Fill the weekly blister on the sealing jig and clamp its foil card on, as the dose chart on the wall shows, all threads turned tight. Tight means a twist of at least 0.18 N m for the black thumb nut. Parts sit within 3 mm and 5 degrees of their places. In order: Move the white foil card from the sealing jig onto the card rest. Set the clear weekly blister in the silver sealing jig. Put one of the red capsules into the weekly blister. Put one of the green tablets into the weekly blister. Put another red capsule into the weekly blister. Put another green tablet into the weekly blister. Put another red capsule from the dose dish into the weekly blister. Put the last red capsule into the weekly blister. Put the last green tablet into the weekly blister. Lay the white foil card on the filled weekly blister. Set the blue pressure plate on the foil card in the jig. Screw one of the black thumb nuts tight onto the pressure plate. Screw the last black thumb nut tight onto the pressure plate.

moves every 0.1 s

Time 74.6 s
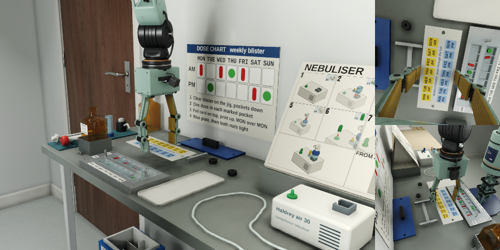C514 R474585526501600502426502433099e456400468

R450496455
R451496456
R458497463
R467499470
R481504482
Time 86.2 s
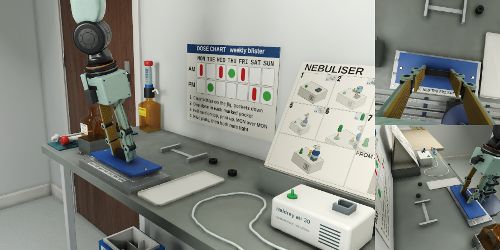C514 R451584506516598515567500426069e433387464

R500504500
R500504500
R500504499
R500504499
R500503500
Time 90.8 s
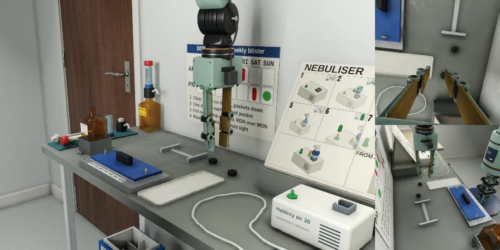C514 R524576500501600502572498569046e485391446

R538522497498475500500
R524531498499481500500
R511531499500489499500
R504523499500495499500
R499511500
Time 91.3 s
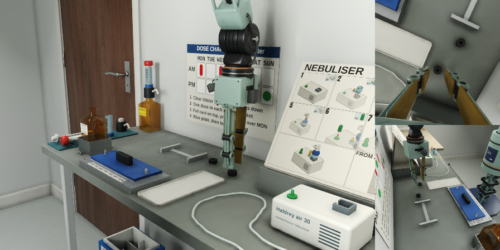C514 R533588499499600500553501585046e496404449

hold
hold
hold
R500507500500500499494
R500513500
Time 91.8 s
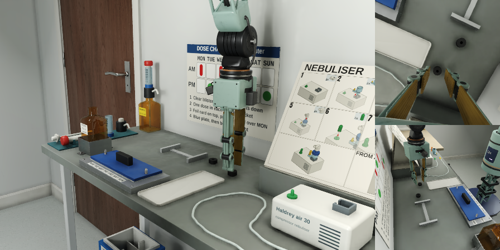C514 R533590500500600500554500584046e496404450

R499516500
R500513500
R500507500
hold
hold
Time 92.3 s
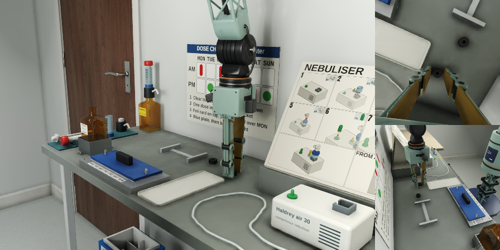C514 R533595500500600500554500584040e497408452

R500500500500500500482
hold
hold
hold
hold
hold
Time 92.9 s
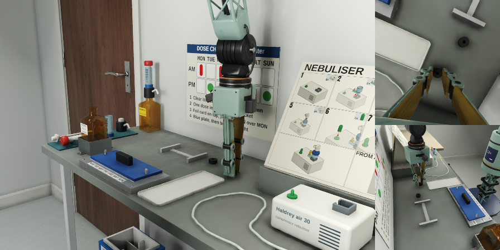C514 R533595500500600500554500584027e497408452

R499492500500496500493
R497484499500491500504
R486480497500483500500
R473483494500475500500
R457487491500469500500
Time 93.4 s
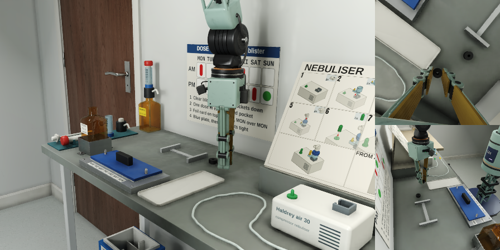C514 R525587498501600501527499596027e492401450

R446490488499466500500
R441492487499465501500
R440492486498465502500
R440491486498465502500
R440493487499465502500
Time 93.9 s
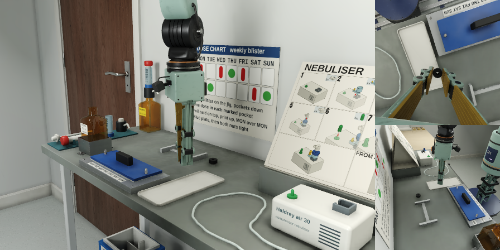C514 R495583491502600501465499594027e475389451

R442493487499466502500
R445493487499467502500
R455495490498471502500
R466499492498477502500
R482505496499485502500
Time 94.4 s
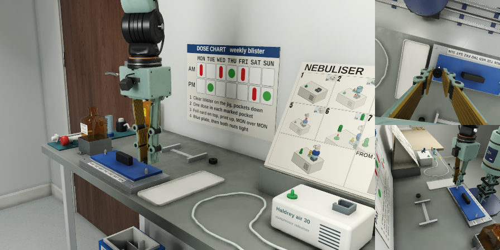C514 R472581485501600500424501565027e459383453

R493508499500491501500
R500507500500496501500
hold
hold
hold
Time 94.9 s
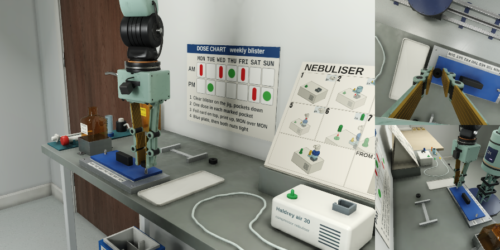C514 R471583485500600501420500560027e459385454

hold
R500502500
R500504500
R500506500
R500506500
R500506500
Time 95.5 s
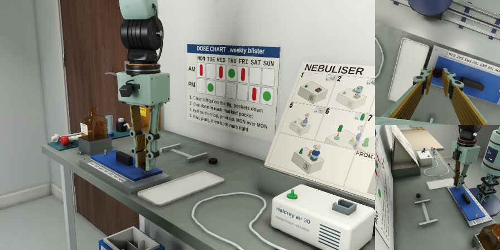C514 R471585485500600500420500560027e459386456

R500506500
R500505500
R500505500
hold
R500500500
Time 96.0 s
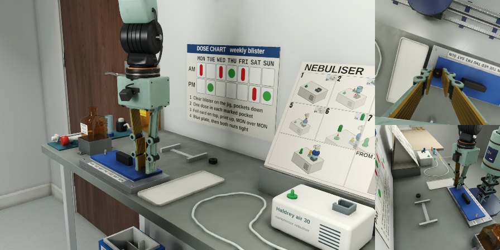C514 R471587485500600500420500561026e460388457

hold
R500500500500500500504
hold
hold
hold
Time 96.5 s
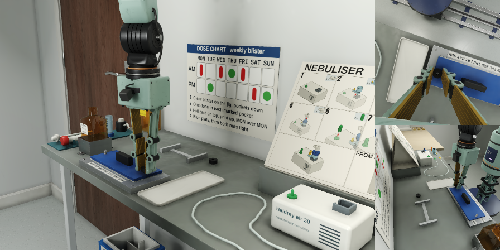C514 R471587485500600501421500561026e460388457

R500500500500516500500
R500500500500533500500
R500500500500542500500
R500500500500542500500
R500500500500542500500
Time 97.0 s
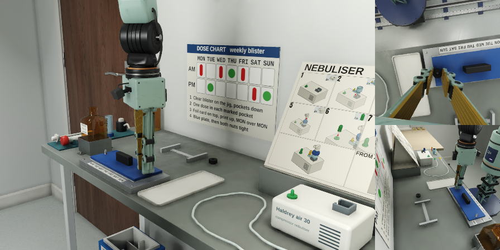C514 R471587485500600500462500593026e459388457

R500500500500542501500
R500500500500543501500
R500500500500542500500
R500500500500542499500
R500500500500542500500
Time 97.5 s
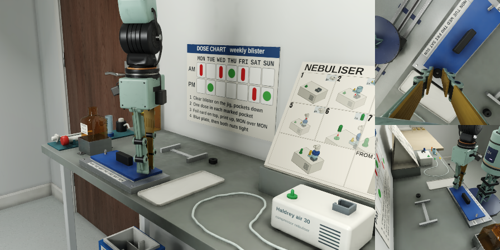C514 R471587485501600500537499593026e459388457

R500500500500543501500
R500500500500543501500
R501500499500542500500
R500500499500542500500
R500500500499543500500
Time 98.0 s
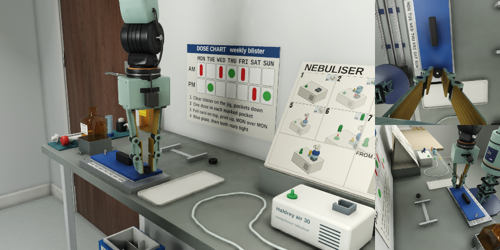C514 R471587485500600501591500541025e460388457

R500500500499543500500
R500500499500542500500
R500500499501542500500
R500500499500543500500
R500500499500543501500
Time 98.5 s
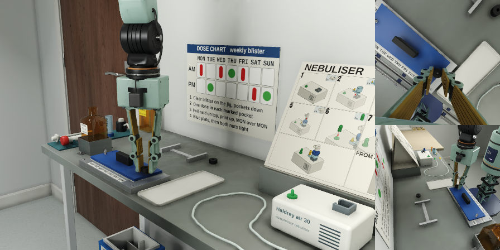C514 R471587485500600501594500466025e460388457

R500500500500542501500
R500500499500542501500
R500500500500543500500
R500500500500543501500
R500500500500543501500
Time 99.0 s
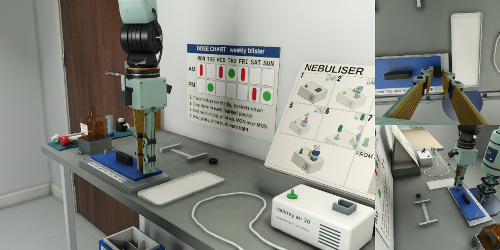C514 R471587485500600500545500411025e460388457

R500500500500543500500
R500500500500542500500
R500500500500542500500
R500500500500543501500
R500500500500543499500
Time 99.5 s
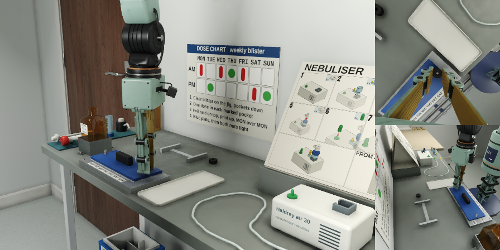C514 R471587485500600500469500405026e460388457

R500500500500542500500
R499500500501542501500
R500500500501543500500
R500500500499543499500
R500500500499538500510
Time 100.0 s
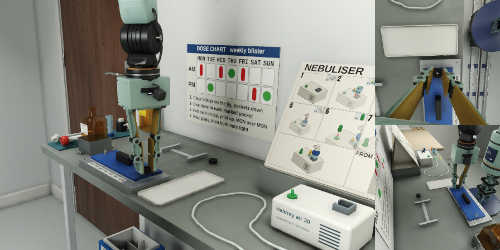C514 R471587485500600500416501446026e459388458

R500500500501522501509
hold
R500500500
R500500500500495500500
R500500500500480500500
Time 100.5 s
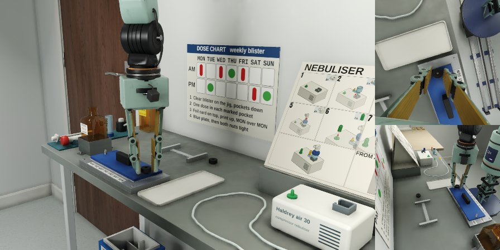C514 R471587485500600500405500469035e460388457

R500500500500465500500
R500500500500458500500
R500500500500457500500
R500500500500457500500
R500500500500458500500
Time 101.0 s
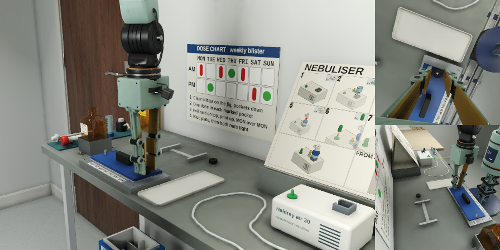C514 R471587485500600500448500415035e460388457

R500500500500458500500
R500500500500458499500
R500500500500458499500
R499500500500458500500
R500500500500458500500
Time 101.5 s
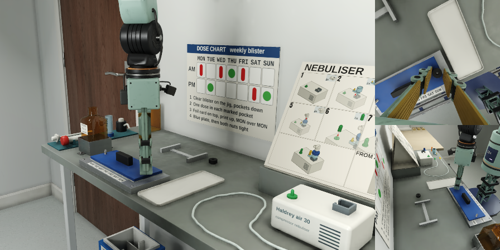C514 R471587485500600500513500401035e460388457

R500500500500458500500
R500500500500458500500
R500500500500458500500
R500500500500457500500
R500500500500457500500
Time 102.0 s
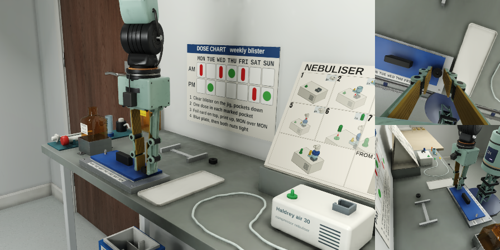C514 R471587485500600500583500444035e460388457

R500500500500458500500
R500500500500458499500
R500500500500458499500
R500500500500458500500
R500500500500459500500
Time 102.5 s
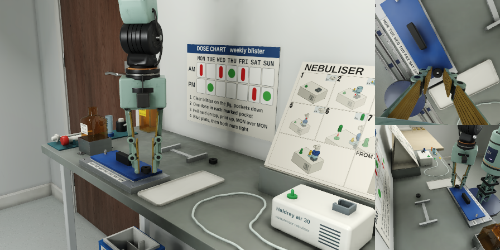C514 R471587485500600500598500517035e460388457

R500500500500458500500
R500500500500458500500
R501500500500458500500
R500500500500458500500
R500500500500457500500
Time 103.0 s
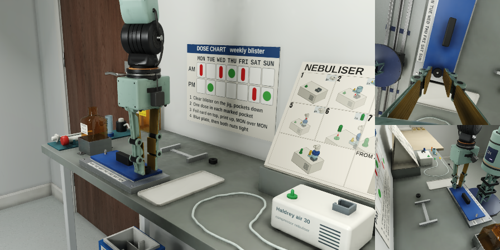C514 R471587485500600500566500575035e460388457

R500500500500457500500
R500500500500458500500
R500500501500458499500
R500500501500458499500
R500500500500466500500
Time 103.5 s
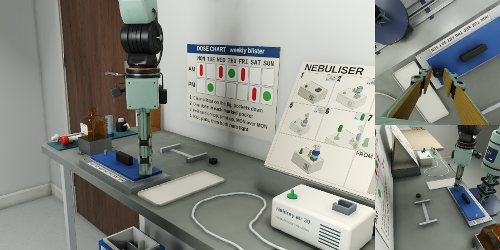C514 R471587485500600500487500599035e460388457

R500500499500482500500
hold
R500500500500500500500
hold
hold
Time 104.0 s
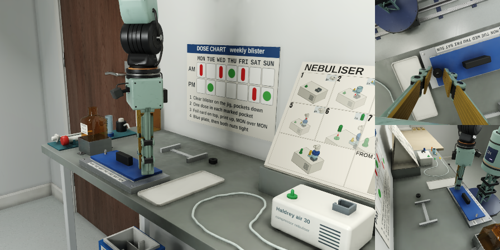C514 R471587485500600500471500596035e460388457

R499500500500500500487
hold
R500500500
hold
hold
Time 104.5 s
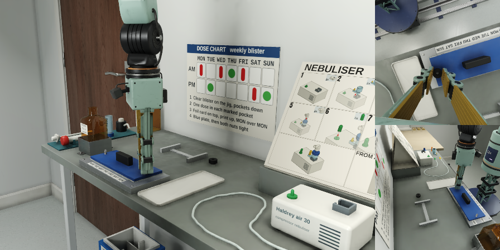C514 R471587485500600500471500596026e460388457

hold
R500500500500508500495
R500500500500524500500
R501500500500537500500
R501500500500542500500
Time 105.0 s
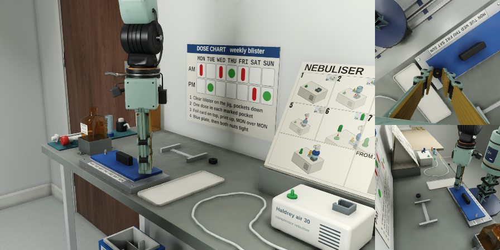C514 R471587485500600500508500600026e460388457

R501500500500542500500
R500500500500542500500
R500500500500543500500
R500500500500543500500
R501500499500542500500
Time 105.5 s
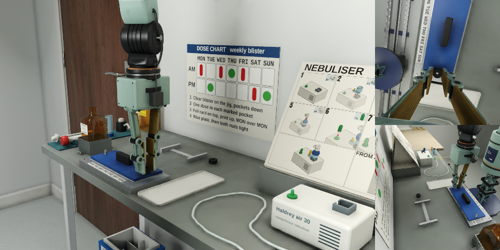C514 R471587485500600500575500566026e460388457

R500500499500542500500
R500500499500542500500
R500500499500542500500
R500500499500542500500
R500500499499543500500
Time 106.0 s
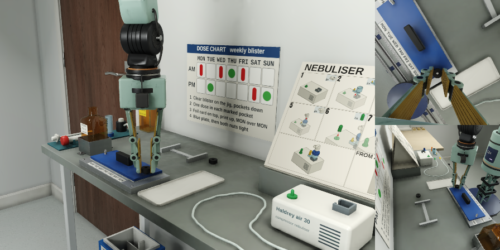C514 R471587485500600501600500496026e460388457

R500500499499543500500
R500500499500542500500
R500500499500542500500
R500500499500542501500
R500500499500542501500
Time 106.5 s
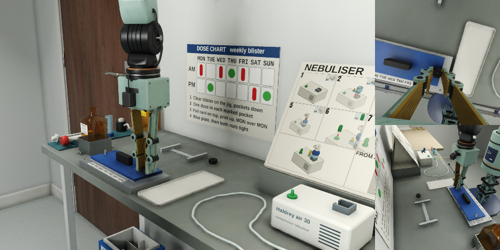C514 R471587485500600500569500428026e460388457

R500500499500542500500
R500500499500542500500
R500500500500543501500
R500500500500543501500
R500500500500543500500
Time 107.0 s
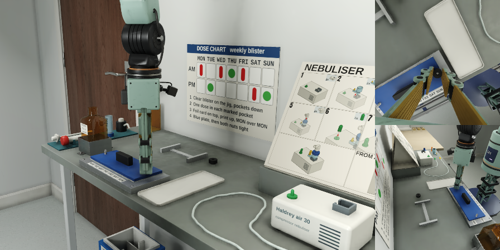C514 R471587485500600500500500400026e460388457

R500500500500542499500
R499500500500542501500
R499500500500543501500
R500500500500543500500
R500500500499543499500
